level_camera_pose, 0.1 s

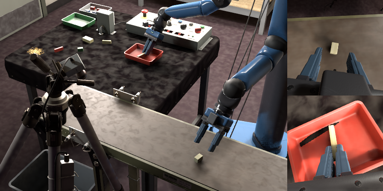R -2 1094 1859, -45 79 -42, -67 1 74, 10. L 205 999 1048, -46 77 -44, -69 0 73, 54. Camera 1114, -1 60 80, 100 1 0
R500773715455579458433501574010 L551750512454577456431500573054

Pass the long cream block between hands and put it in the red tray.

R500773715455579458433501574026
